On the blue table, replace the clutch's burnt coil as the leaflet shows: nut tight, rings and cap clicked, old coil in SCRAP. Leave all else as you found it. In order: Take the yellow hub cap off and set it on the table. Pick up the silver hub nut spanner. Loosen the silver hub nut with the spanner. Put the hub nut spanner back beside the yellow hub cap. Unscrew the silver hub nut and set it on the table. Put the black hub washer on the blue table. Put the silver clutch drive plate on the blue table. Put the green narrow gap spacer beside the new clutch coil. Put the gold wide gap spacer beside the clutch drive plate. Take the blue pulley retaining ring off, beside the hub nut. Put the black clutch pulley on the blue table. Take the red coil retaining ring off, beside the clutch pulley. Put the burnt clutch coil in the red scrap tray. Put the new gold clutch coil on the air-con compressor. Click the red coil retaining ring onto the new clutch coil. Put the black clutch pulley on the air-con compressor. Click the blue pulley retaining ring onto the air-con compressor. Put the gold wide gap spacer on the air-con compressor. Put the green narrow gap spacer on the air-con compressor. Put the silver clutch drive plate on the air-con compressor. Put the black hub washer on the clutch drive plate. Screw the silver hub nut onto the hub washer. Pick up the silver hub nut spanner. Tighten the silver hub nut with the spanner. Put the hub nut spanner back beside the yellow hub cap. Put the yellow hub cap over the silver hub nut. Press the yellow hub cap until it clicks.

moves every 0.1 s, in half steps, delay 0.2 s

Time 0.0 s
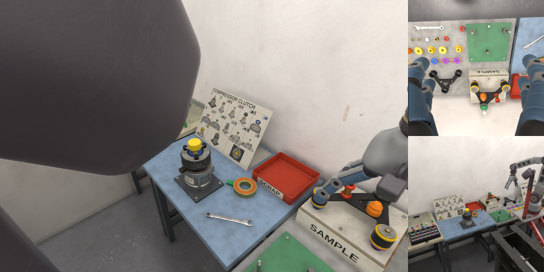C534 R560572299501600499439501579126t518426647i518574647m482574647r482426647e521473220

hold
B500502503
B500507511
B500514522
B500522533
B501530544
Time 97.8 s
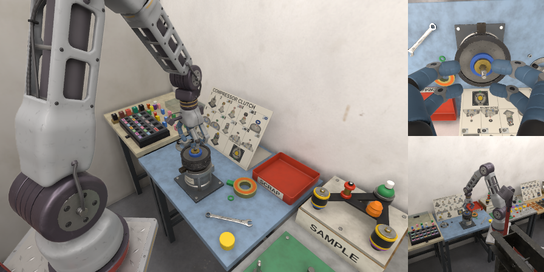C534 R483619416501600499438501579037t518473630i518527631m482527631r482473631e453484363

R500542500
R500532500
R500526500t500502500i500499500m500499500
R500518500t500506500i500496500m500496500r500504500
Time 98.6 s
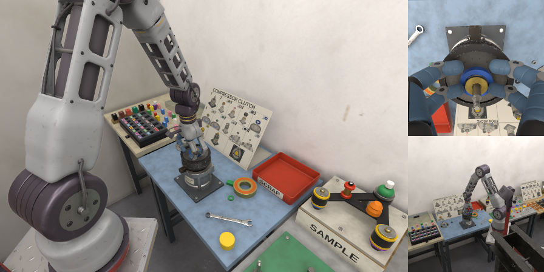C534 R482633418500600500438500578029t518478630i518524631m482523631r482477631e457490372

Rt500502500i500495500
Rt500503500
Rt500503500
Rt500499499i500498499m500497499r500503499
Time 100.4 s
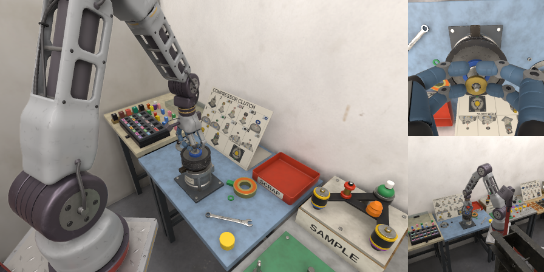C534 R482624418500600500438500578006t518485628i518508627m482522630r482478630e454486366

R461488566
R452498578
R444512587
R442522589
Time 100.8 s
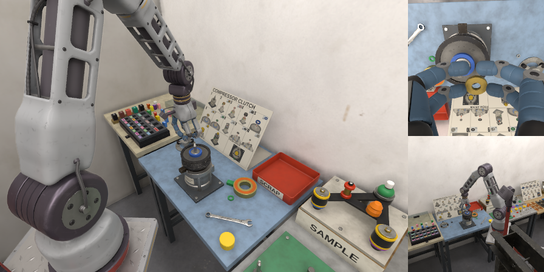C534 R477617426500600500438500579006t518485628i518508627m482522630r482478630e450485366

R443538585
R446550579
R447564571
R451574564
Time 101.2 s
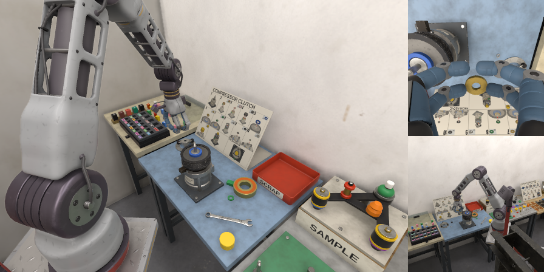C534 R465622444501600499438501578006t518485628i518508627m482522630r482478630e446492379

R454578560
R452580558
R452580556
R455584554
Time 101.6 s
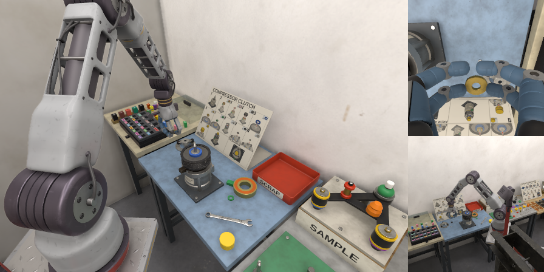C534 R454637458501600499438501579006t518485628i518508627m482522630r482478630e443504395

R462588548
R468594541
R481592525
R491586513
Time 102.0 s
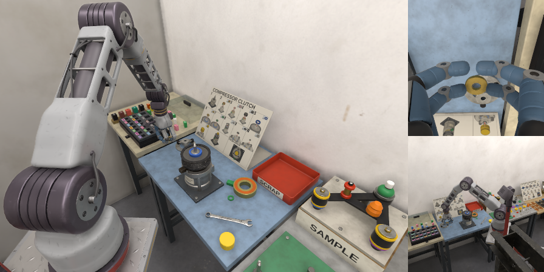C534 R444655469500600499438501578006t518485628i518508627m482522630r482478630e438519408

R497568504
R498550502
R500532500
R500520500
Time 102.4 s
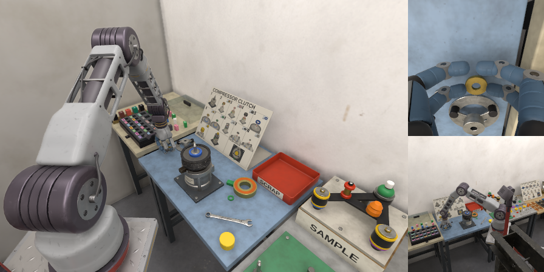C534 R442673472500600500438501579006t518485628i518508627m482522630r482478630e437533416

Rt500497501i500504501m500494497r500506497
Rt500492502i500513503m500500499r500500499
Rt500489502i500517503m500505500r500496500
Rt500491502i500514503m500506501r500495501
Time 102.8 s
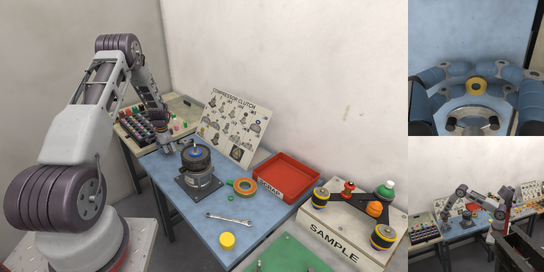C534 R441677472500600500438500579008t518485628i518509627m482522630r482478630e437536418

Rm500505501r500495501
Rr500498501
Ri500502500r500499500
R502498500
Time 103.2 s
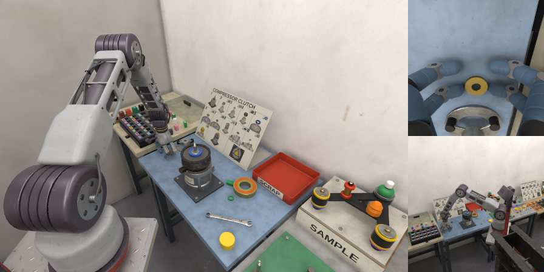C534 R441677472500600500438500578035t518473631i518525631m482527631r482474630e437536418

R500492500
R500482500
R500464498
R500448498t500499500i500501500m500501500r500499500
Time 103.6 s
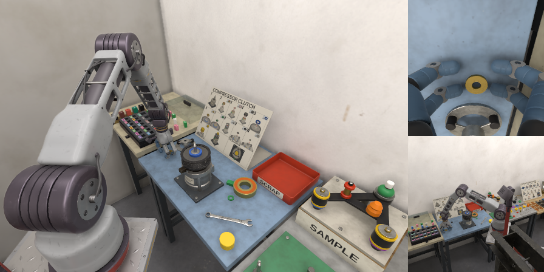C534 R442676472500600500438500578038t518473631i518527631m482527631r482473631e437536418

R503426494t500495500i500505500m500505500r500495500
R509412487
R521404474
R532404461
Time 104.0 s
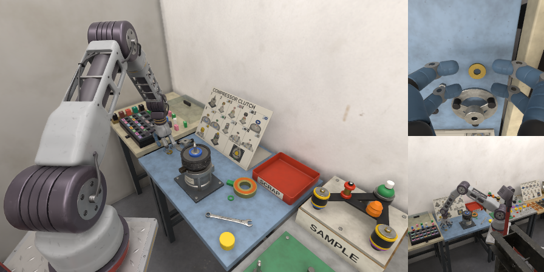C534 R442664472500600500438500578043t518470631i518529631m482530631r482470631e437528414

R540408453
R543412447
R546416444
R548416442
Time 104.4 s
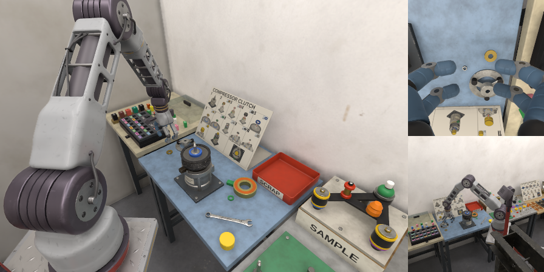C534 R449644464500600500438500579047t518468631i518532631m482532631r482468631e440511402

R550422441
R551428437
R557440428
R564454423
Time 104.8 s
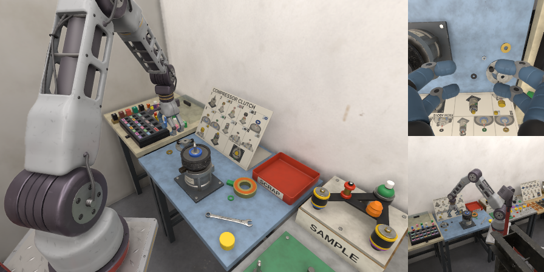C534 R459627451500600500438500579047t518468631i518532631m482532631r482468631e444497387

R569472418
R569486418
R564496421
R559504430
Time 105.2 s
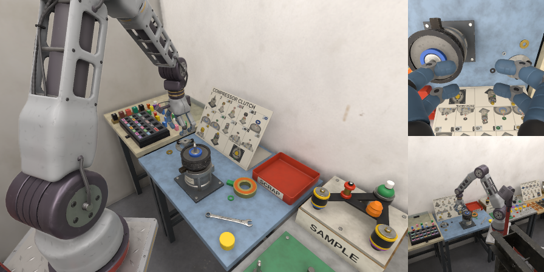C534 R473618435500600500438500579047t518468631i518532631m482532631r482468631e448488373

R545516446
R529528465
R514546482
R505558495
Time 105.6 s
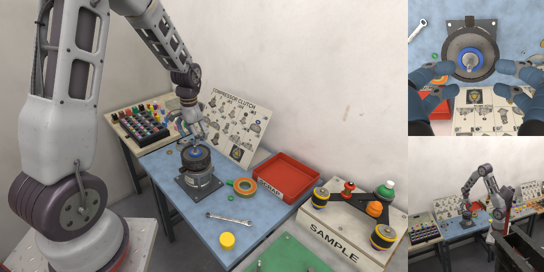C534 R484620422500600500438500579047t518468631i518532631m482532631r482468631e453486366

R502556500
R500542500
R500530500
R500524502t500501500i500499500m500498500r500502500
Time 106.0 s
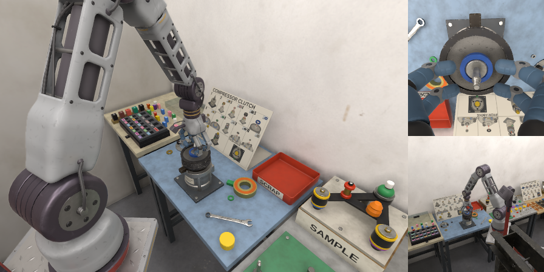C534 R485631420500600500438500578047t518468631i518532631m482532631r482468631e458490371

R500516500t500504500i500495500m500495500r500505500
Rm500495500
Ri500495500m500495500r500505500
Rt500505500i500500499m500495500r500505500
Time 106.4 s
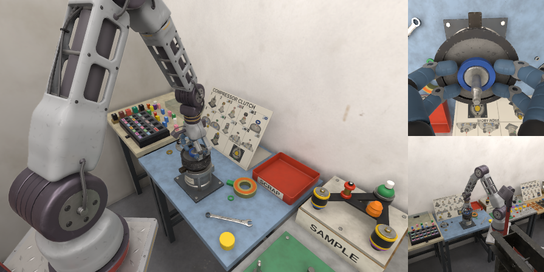C534 R485635420500600500438500578043t518470631i518529631m482529631r482471631e460492375

R500500500t500505500i500500499m500495500r500505500
Rt500499500i500499500m500499500r500501500
Rt500507496i500486495m500487494r500512495
Rt500515492i500474487m500475486r500523487
Rt500517491i500473486m500474484r500525485
Rt500515493i500476488m500476487r500523487
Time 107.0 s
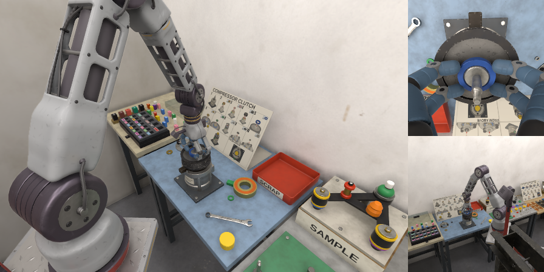C534 R485635420500600500438500578038t518473631i518528630m482526631r482475631e460492375

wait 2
R500492500
R500484500
R500474500t500516492i500474487m500474486r500524486
R500468500502502500500t500517491i500473486m500473485r500526485
R500454500500514500500
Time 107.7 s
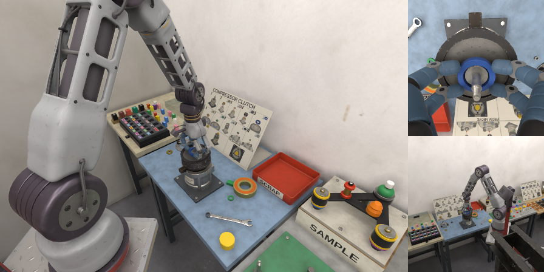C534 R485633420500600500438500578038t518473631i518527631m482526631r482475631e459492374

R500440500500526500500t500519489i500470482m500471482r500529482
R497440507500534500500t500521488i500468480m500468480r500531480
R492450519500540500500
R486466542500546502500
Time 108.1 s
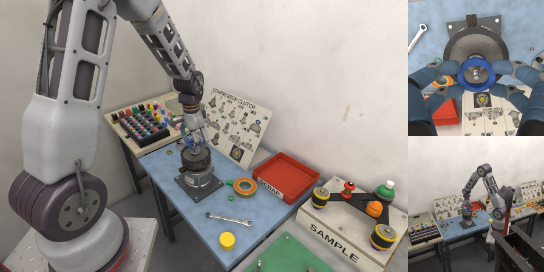C534 R485623420500600500448500586038t518473631i518527631m482526631r482475631e456487368

R479482565500552502500
R471498588500554500500
R466510599500556500500
R469530596500558500500
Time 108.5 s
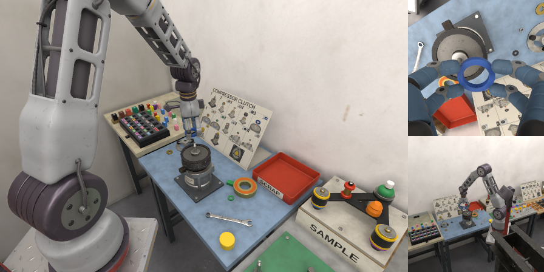C534 R482617431500600500481500598038t519473632i518527631m482525631r482475631e453487368

R474550582500560502500
R482578560502560500500
R488598538502558500500
R494608521500556500500
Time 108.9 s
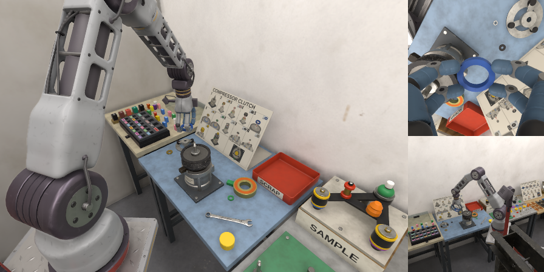C534 R475624450500600499523501597038t519473632i518527631m482525631r482475631e452495382

R498612512500554500500
R498614508502550500500
R499614506502544500500
R499608504500538500500
